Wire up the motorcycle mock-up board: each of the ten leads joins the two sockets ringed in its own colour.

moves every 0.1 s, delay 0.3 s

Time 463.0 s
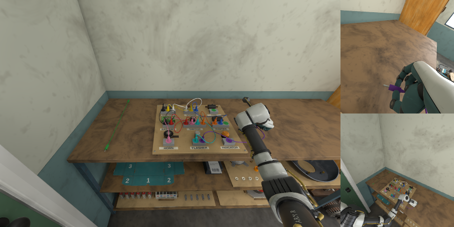C537 R621624385507597525595486528001t518533607i520555609m507544563r490541557l478541551e585607289 E483533

R480479493491487489500
R480482492490487489500
R480487492490487489500
R480491492490488489500
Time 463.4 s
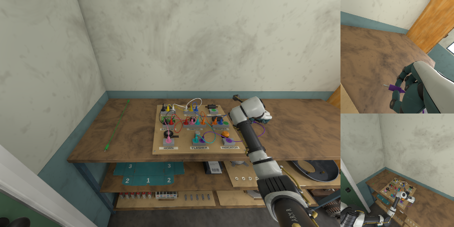C537 R613615383519597515584476548002t518533607i520555609m506545563r490543556l478542551e582608290 E483533

R480494491490488489500
R480495490490488489500
R481497490489488490500
R481498490489488490500
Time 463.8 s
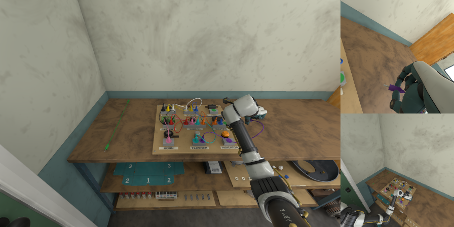C537 R604611379535594504567472569002t518533607i520555609m506545563r490543556l478542551e577611291 E483533

R482500490489488489500
R483503490489488489500
R484504490489488490500
R484505490488488490500
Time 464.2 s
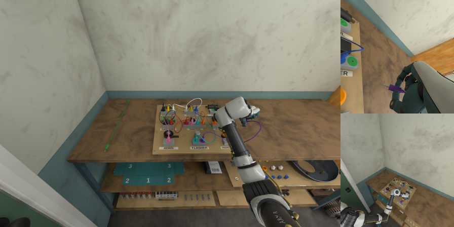C537 R598610375547588497552475582002t518533607i520555609m506545563r490543556l478542551e571616290 E483533

R484506490488488490500
R484507490488489490500
R485507490488489490500
R485507490488489490500
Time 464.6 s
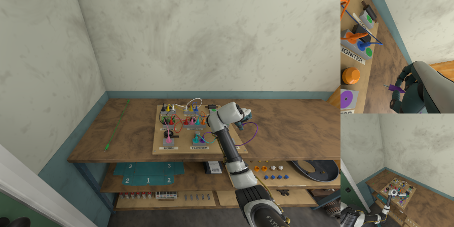C537 R592613372561579493533483593002t518533607i520555609m506545563r490543556l478542551e566621287 E483533

R489512492491491492500
R494519496
R499522498499499499500
R500517499
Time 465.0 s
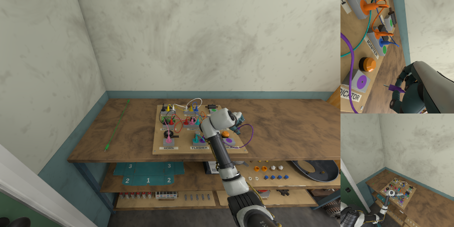C537 R587617368573568491516495599002t518533607i520555609m506545563r490543556l478542551e560625283 E483533

R499510499
R499503499
hold
hold
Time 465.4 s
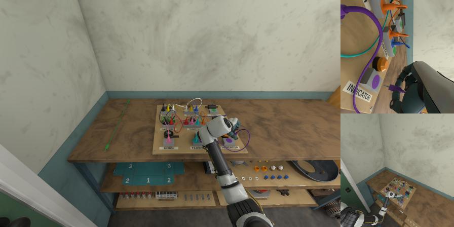C537 R587625368573567491515497599002t518533607i520555609m506545563r490543556l478542551e559627279 E483533

R499503500
R498508501500499499500
R498509500t501504496i500492496
R499505499
R499502499
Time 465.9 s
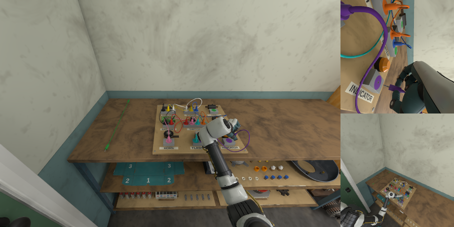C537 R587627368573567491515496599002t518533607i520555609m506545563r490543556l478542551e559628279 E483533

hold
R497500498t501505496i502491495
Rt501507496i502490494
R496501498t501508495i502488493
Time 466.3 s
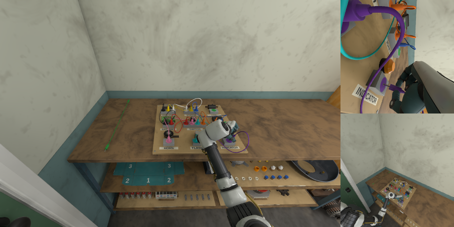C537 R586629369574567492515496599002t518534606i518555609m507545563r490543556l478542551e559629278 E483533

R496501498t501510494i503487492
R494502499t501511493i502486491
R493500499i501485490
R492500499i503486491
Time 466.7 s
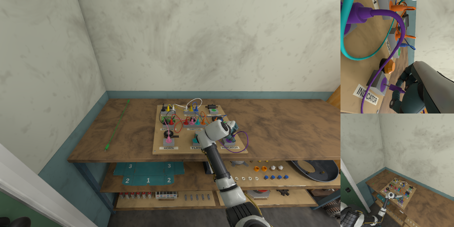C537 R585629368574567492515496599002t519534606i521555609m506545563r490543556l478542551e558629278 E483533

R493501500
R495501500
R497501499500500500500
Rt501513493i504483490
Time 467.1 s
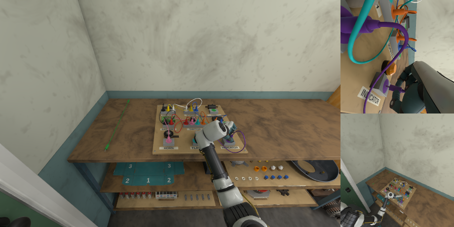C537 R583629368574567492515496599002t518534606i518555609m507545563r490543556l478542551e555629278 E483533

hold
Rt502517490i505480487
Rt504525483i507474478m500500501r500500501
R499501498t504528480i507472475
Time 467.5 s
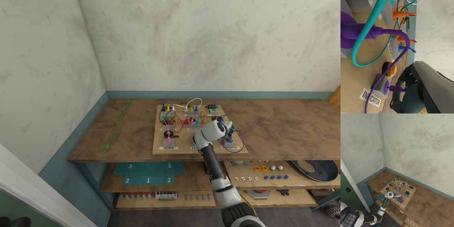C537 R582630369574567492515496599002t518534607i518555609m507545563r490543556l478542551e555630278 E483533

R500504498
R500508498m500500499
R499511498t504527479r500500499
R499511498
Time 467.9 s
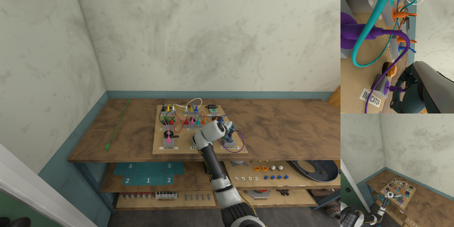C537 R583630369574567492515495599001t517534607i518556610m506545564r490543556l478542551e555630278 E483533

R500513497t505527480i508470474
R501514497
R501513499
R500512501
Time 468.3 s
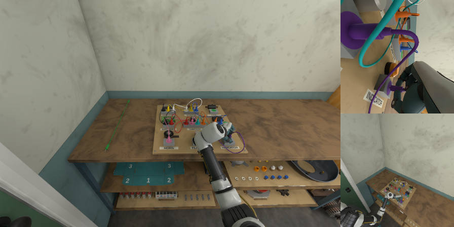C536 R583632369574567493514495599000t515536605i518557610m507545562r490543556l478542551e555630277 E483533

R499513500
R499513499
hold
hold
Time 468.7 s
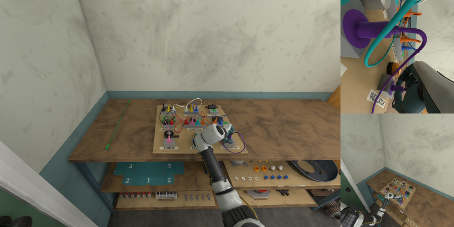C536 R583633369574566493515494599000t514536605i518557610m507545562r490543556l478542551e556630277 E483533

hold
R500506500
R500500500
R499496500
R499494500
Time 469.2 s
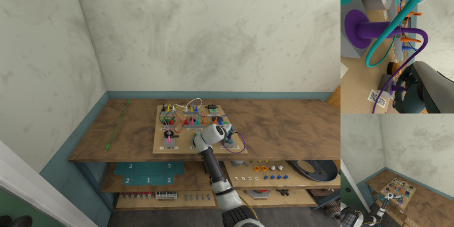C536 R583633369574567493515494599000t514537605i518558610m507545562r490543556l478542551e556630277 E483533

R499497500
R499501499
hold
hold
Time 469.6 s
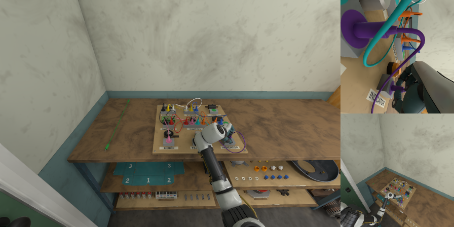C537 R582633368574567492515496599000t515536606i518557610m507545562r490543556l478542551e555630276 E483533

Rt506525482i507471476
R499500500t505518489i505479483m500500503r500499502l500499501
R498499500t503500499i501500495m500499506r500499504l501498505
R497498500t500485501i498516498m500499510r500497507l501498506
R494493500t500482501i498519498m500499508r500498508
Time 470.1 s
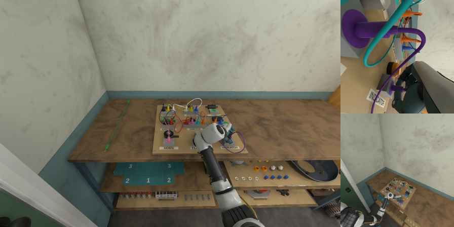C536 R583633368574567492515496599000t515536606i518557610m507545563r490543556l478542551e555630277 E483533

R490485500t500485500m500500505r500499507
R487475500t501494500i499506500r500500503l500500502
R485468500i500501501
R487462500l500500502
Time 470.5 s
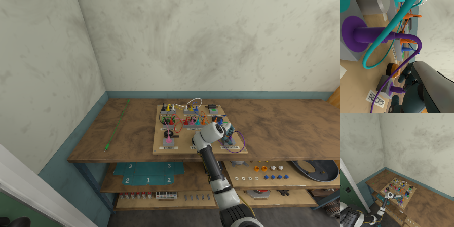C537 R580630369574567492515496599025t516519606i517575607m507543573r490540565l479540557e553630278 E483533

R489459500i500499500
R492459500
R494462500l501499501
R497476499t500501500
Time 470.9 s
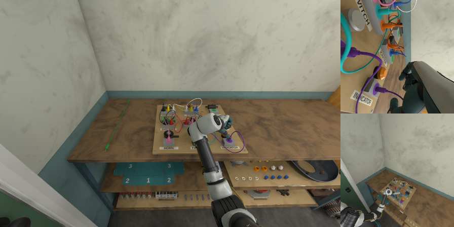C537 R575616369574567492514496599027t517518607i516576608m507544574r490540566l478540559e546627285 E483533

hold
hold
R499498499
R497496500500500501500t500505500i500495500
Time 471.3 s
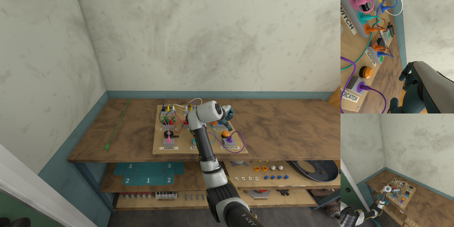C537 R574606369574567492515496599026t517519607i516575607m507544574r490540566l479539560e544623290 E483533

R489484505501499505500
R481470511503498509500i500495500
R477463513504498511500i500495500
R476462513503498512500
R477462511502497511500t500502500i500498500
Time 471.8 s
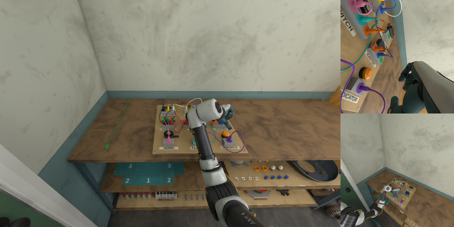C537 R571602371571570493514496599020t517523607i517571608m507544574r490540566l479539560e540619295 E483533

R477461509503496511500t501503500i500499500
R477460506503496511500t500500499i500498499
R479462504502496510500t500505498i501493498m500500498r500501498l500501498
R487476502t500501499i500498499m499500500r500500499l500500499
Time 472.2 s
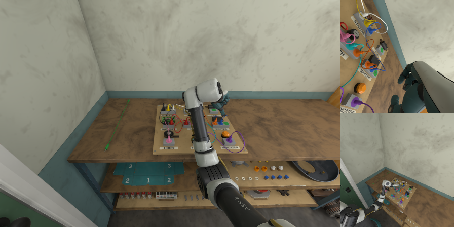C537 R561587377558581499511494599016t517525607i517567608m507544574r490540566l479539560e533607306 E483533

Rt501506499i501496499m500500498r500500498l500500498
R499499499t500499501i499504501m500500502r500500501l500500501
hold
hold
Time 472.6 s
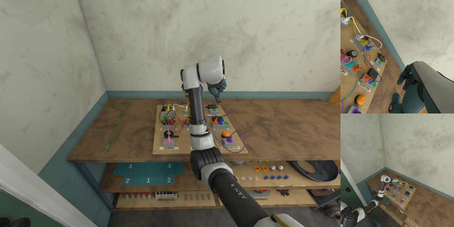C537 R554575379549587503507493599010t517529605i518563606m506543573r490540565l479539558e530598311 E483533

R499498498
hold
R499499497
hold
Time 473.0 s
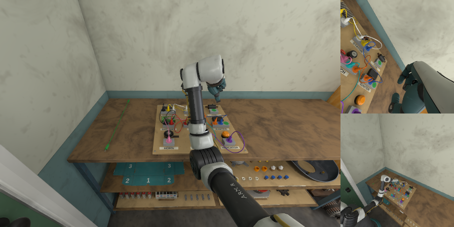C537 R554575379549587503507492599013t517527606i517566607m506543575r490540566l479539560e529599311 E483533

hold
hold
B501499503
B503495513
B505489528
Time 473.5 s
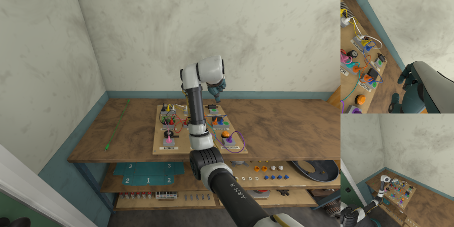C537 R554576379549587503507492599013t517527606i517566607m506543575r490540566l479539560e529599311 E483533

B508483542
B512479553
B514475562
B515473569
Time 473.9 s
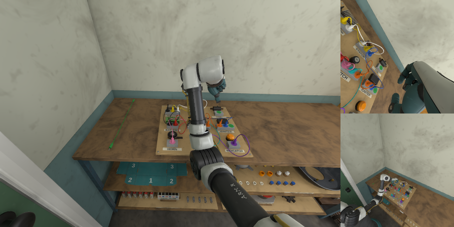C536 R554576379549587503507492599013t517527606i517566607m506543575r490540566l479539560e531599312 E483533

B516472573
B516472573
B515473569
B514476563
